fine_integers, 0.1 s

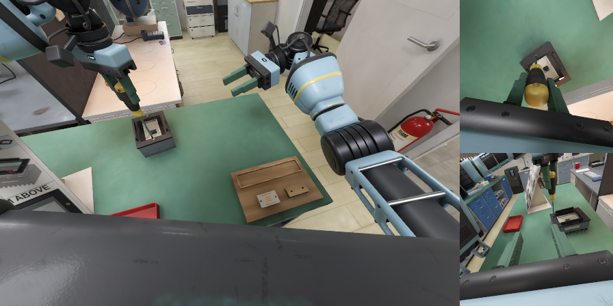R 566 27 246, -45 85 -26, 88 47 0, 50. L 505 301 240, -1 0 -100, 29 96 0, 33. Base. Head 4 55. Camera 163 5 490, 58 4 -82, 6 -100 0
56603,2682,24641,-9772,-16265,-7557,5003,50467,30070,24046,-4626,-31001,-30,3311,0,0,0,649,9560

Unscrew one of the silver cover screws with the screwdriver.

56591,2679,24681,-9745,-16279,-7565,5003,50446,30066,24099,-4585,-31010,-26,23,3,0,-2,634,9540
